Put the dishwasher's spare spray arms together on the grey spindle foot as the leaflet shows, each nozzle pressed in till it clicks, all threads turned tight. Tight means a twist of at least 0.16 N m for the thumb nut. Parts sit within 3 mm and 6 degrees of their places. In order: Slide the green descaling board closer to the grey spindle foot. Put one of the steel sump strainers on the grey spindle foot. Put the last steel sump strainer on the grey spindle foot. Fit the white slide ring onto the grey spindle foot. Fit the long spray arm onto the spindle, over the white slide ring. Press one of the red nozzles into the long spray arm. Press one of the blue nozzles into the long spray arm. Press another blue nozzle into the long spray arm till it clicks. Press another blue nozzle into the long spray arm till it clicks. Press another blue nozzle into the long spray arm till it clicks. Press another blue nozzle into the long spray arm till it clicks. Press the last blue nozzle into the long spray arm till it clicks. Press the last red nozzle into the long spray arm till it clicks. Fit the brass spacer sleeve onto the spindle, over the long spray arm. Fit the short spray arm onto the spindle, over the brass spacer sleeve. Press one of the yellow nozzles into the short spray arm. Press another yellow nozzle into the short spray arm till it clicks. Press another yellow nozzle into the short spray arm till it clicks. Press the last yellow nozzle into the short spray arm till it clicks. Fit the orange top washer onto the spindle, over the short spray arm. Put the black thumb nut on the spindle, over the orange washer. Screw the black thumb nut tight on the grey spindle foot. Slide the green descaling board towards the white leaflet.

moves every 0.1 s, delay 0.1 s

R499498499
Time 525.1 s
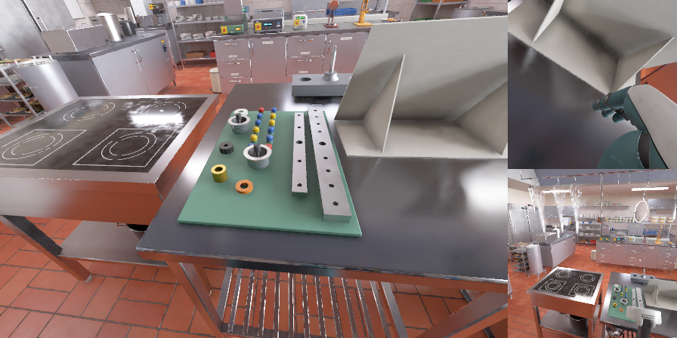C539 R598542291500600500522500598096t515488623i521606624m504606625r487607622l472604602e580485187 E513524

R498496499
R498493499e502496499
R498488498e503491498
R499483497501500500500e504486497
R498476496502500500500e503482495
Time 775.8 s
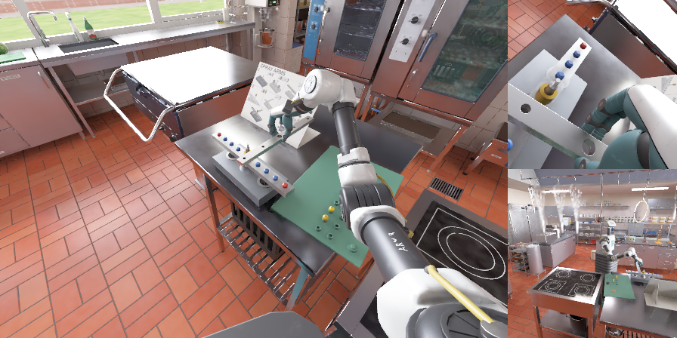C544 R516603396500600500432500573022t515528624i524565626m507566625r490543556l478541551e554593315 E483544

R445506508
R456511506501502500500t504528490i498485495m498486494l500501500
R471514504
R486510501
hold
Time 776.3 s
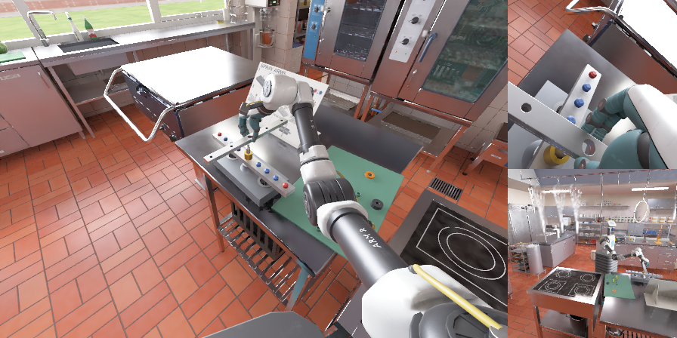C544 R492608400500600500435500576022t516528624i524565626m506565625r490543556l478542551e537593317 E483544

hold
hold
hold
R500503499499499501500
R500509499498498502500
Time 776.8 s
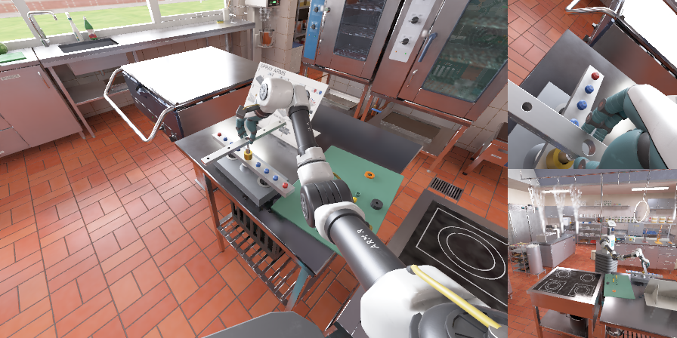C544 R491609400500600501435499576022t516528624i524565626m505565625r490543556l478542551e535593317 E483544

R501513499
R500513499
R500513499
R499513498
R499513498
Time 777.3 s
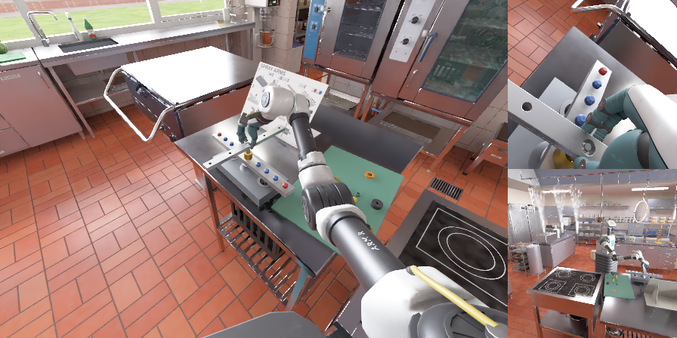C544 R491616400498600499434500575022t516528624i524565626m505565625r490543556l478542551e536595316 E483544

R499512498
R499505498
hold
Rt502528490m500487495
hold
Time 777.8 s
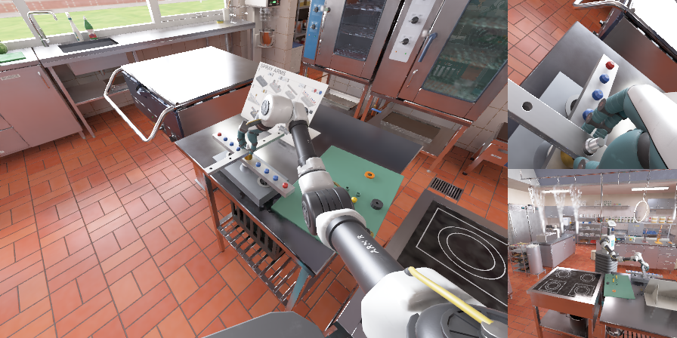C544 R491621400498600499434500575022t516528624i524565626m505565625r490543556l478542551e537598315 E483544

R499498499
hold
hold
Rt501514496i499492498m500493498
Rt500501500i500499500m500499500
Rt500498500i500502500m500502500
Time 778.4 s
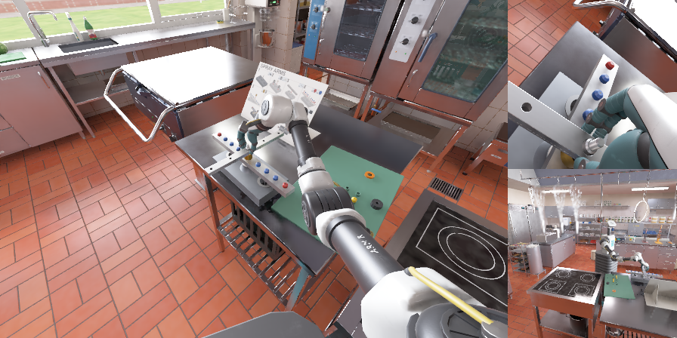C544 R491621400498600499434500575023t515528624i524566626m506566625r490543556l478542551e536597315 E483544

Rt500496500i500504500m500504500
Rt500493500i500508500m500508500r500499502l500499501
R500496498r500497503l501498505
R500486498t500496500i500504500m500504500r500498506l500499503
R499474498t500499500r500499504l501498505
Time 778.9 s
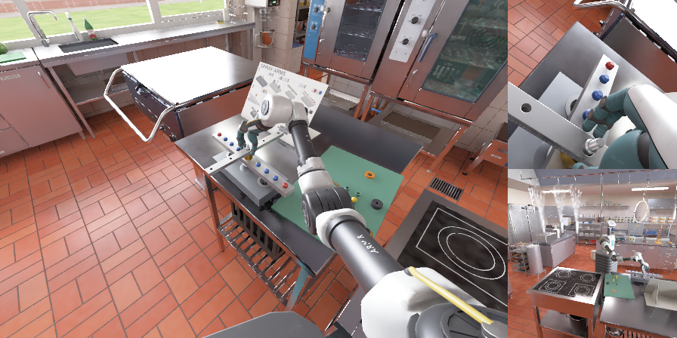C544 R491621400498600499434500575038t515520625i524574626m506574626r490541558l478541554e537597315 E483544

R499469499l501499504
R499471499t500501500r500500502
R500481498r500500502l500500502
R499491498r500500502l500500502
Rr500500502
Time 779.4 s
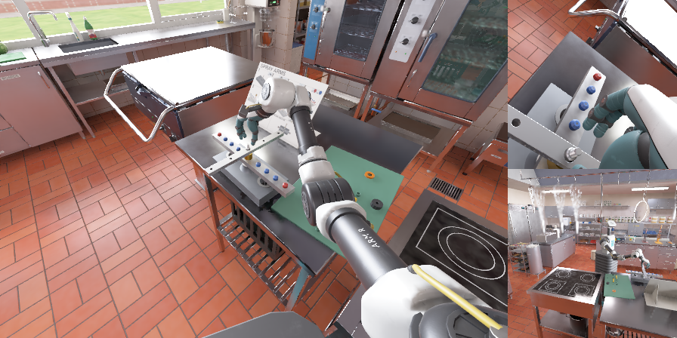C544 R491609400498600499434500575038t515520625i524574626m506574626r490541563l479539558e536593318 E483544

R499498499r500500502
Rr500500502
R505494496500499500500t500505500i500494500m500494500
R516487492500498500500
R531487486500497500500t500505500i500494500m500494500
R545494481500496499500t500505499i500497499m500498499
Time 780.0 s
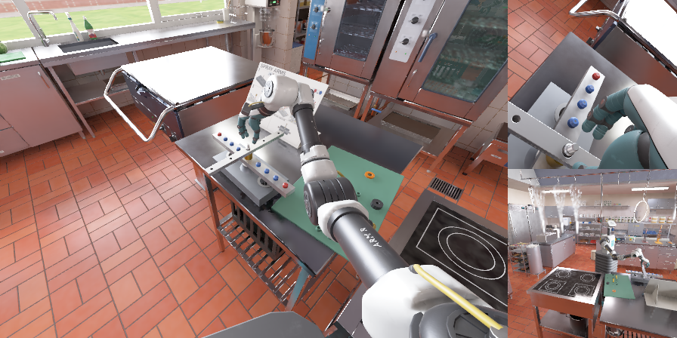C544 R494607399498600499433500574030t515524625i524569626m506570626r490540566l479539560e538592318 E483544

R553504478500496499500t500512497i499494498m500495498r500500498l500500498
R553508478500496500500t500501500i500499500m500499500r500499500l501500500
R553512477500495500500i500501501r500500501
R551513478500495500500m500502501l500500501
R551515478500495500500i500501500
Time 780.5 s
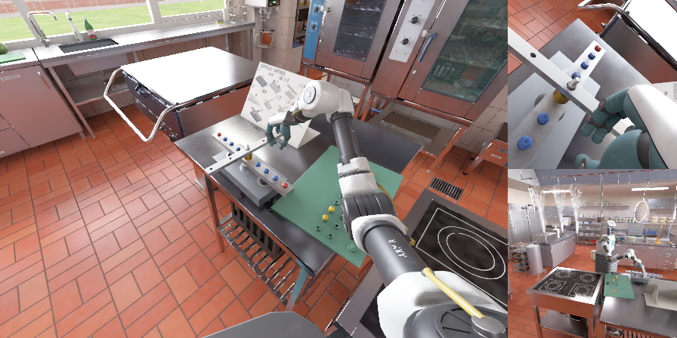C544 R519609389499600500427499569021t515529624i523566625m506566625r490540566l479539559e560599310 E483544

R551515479500496500500
R552517478499496499500
R552517478499496499500
R550518479500495500500
R551519479500495500500
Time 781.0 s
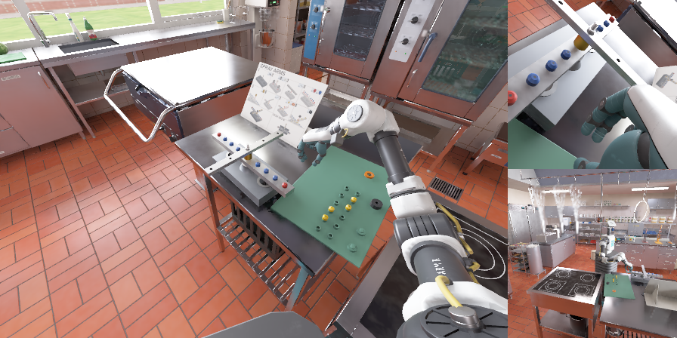C544 R548619378500600500422500562024t515527624i523567625m506567625r490540566l478539560e589597293 E483544

R550520479500496500500
R549521479500496500500
R548523480500496499500
R547525481500496499500
R541526483500497500500
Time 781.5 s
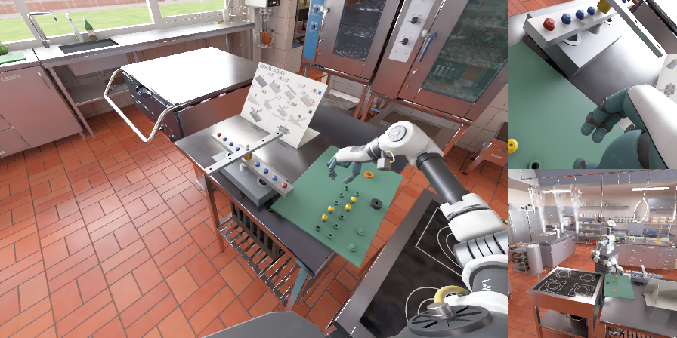C544 R571629369499600500418499557024t515527624i523567625m506567625r490540566l478539560e602590282 E483544

R530524487500497500500
R517518492
hold
R500501498
hold
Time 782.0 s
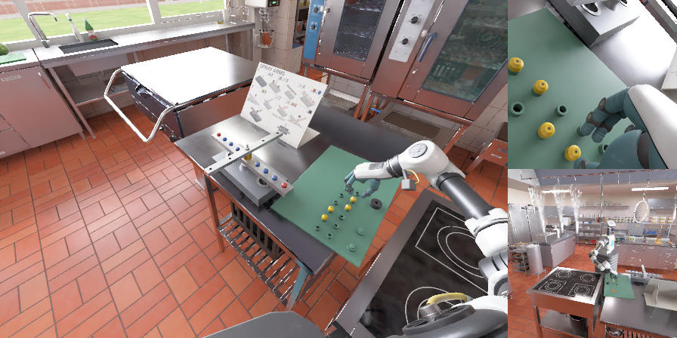C544 R585640364500600500415499553024t515527624i523567625m506567625r490540566l478539560e605588276 E483544

hold
R499507500
R499515500
R498518500
R499515500t500505500i500495500m500495500
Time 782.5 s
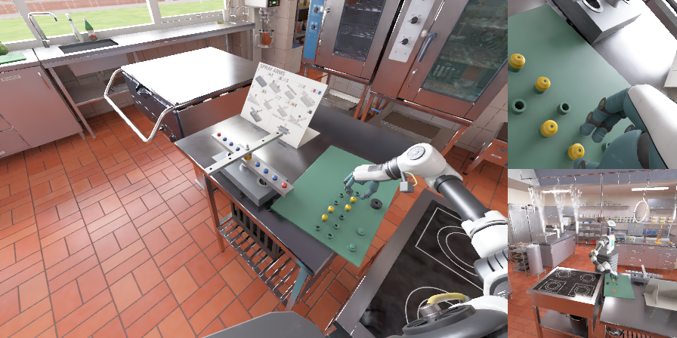C544 R585644364500600500415500553024t515527624i523567625m506567625r490540566l478539560e604591277 E483544

R499509499
R499503499t500505500i500495500m500495500
Rt500504500i500495500m500495500
Rt500504500i500495500m500495500
Rt499500500i500495500m500497500
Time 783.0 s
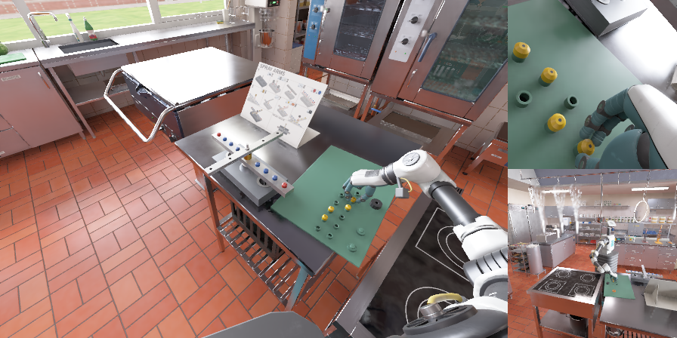C544 R585648364500600500415500553013t515532625i524560626m506561626r490540566l478539560e603593277 E483544

Rt500506498i500498499m500498498r500500499
Rt501515495i499495498m500494497r500500497l500500498
R499498499t503524491i498492496m499491495l501500497
R499492499i498490496m499490495r500500497
R499486499t502522492i498488496m499489495r500500497l501501497
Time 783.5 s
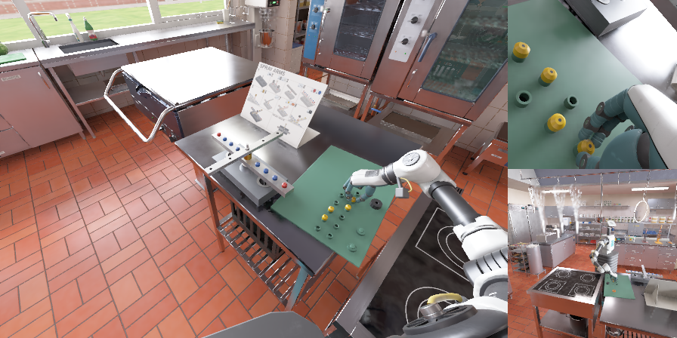C544 R585648364500600500415500553009t516535624i524559625m506559625r490540564l479539558e603593277 E483544

R499481499t502521492r500500497
R499482499r500500497l500500498
R499488499r500500497l500500498
hold
Rr500501497l500501498
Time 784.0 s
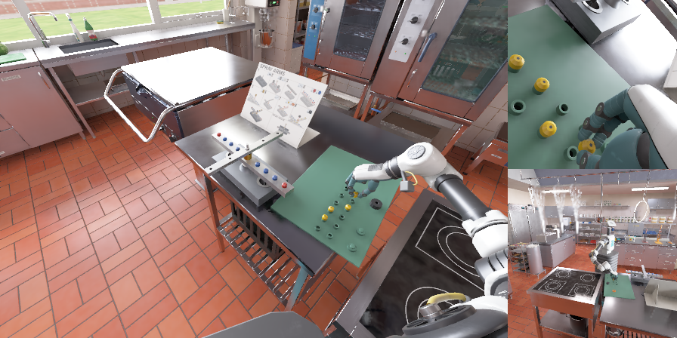C544 R585641364500600500415500553008t516536624i524558625m505559625r490540560l479540554e605589276 E483544

hold
hold
R489486500500498500500r499501499l500501498
R477475501500496500500
R463471502500493500500
R452474503500491500500r500501499
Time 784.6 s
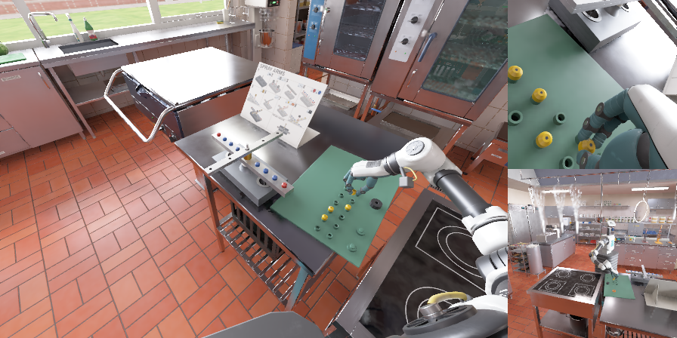C544 R581637364500600500414500551007t516536624i524558625m505559625r490542557l478542551e605588277 E483544

R445477504500489500500
R444479504500489500500
R444482504500489500500
R444483504500489500500
R443484504500489500500
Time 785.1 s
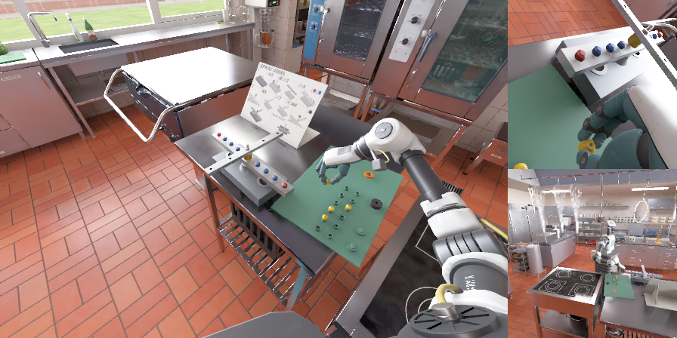C544 R552625366500600500405500533007t516536624i524557625m505559625r490542556l478542551e589599291 E483544

R443484503500489500500
R443485503500488500500
R444486503500488500500
R443487503500489501500
R443488503500489501500t500519493i497490496m501488495r500501500
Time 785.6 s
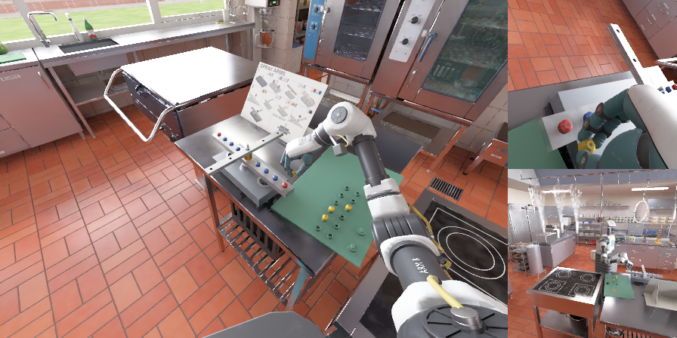C544 R524618369500600500401500512007t516536624i524557625m505559625r490542556l478542551e565604304 E483544

R443488503500488500500
R442488503501488500500
R443489503501489500500
R442490503500489500500
R443491503500489500500
